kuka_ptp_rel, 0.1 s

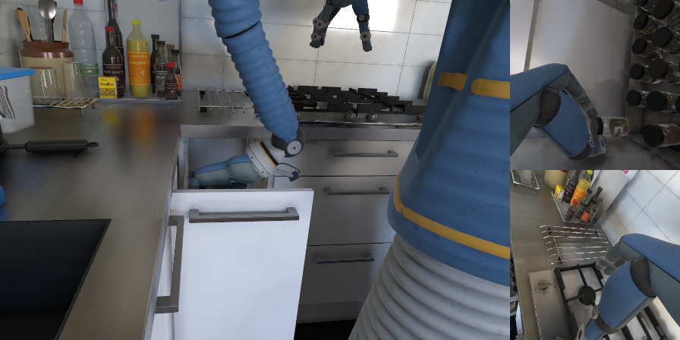R joints 169 66 21 135 79 58 -117, 528 -378 632, 0 0 -100, 100 0 0, 154, tips 26 -17 196, 37 167 198, 7 168 200, -22 168 194. L joints 92 2 29 104 -128 -81 117, 554 248 182, -6 62 -79, -99 -11 0, 25, tips 26 -40 197, 27 -110 200, 11 -72 101, -19 -69 90. Torso joints 350. Camera 36 777 652, 53 -76 -37, -81 -59 6

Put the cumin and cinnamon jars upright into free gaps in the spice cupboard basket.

L: PTP_REL {A1 -1.50, A2 -0.07, A3 -0.19, A4 -1.47, A5 -0.66, A6 0.15, A7 -0.03}
L: GRIP(10.0)
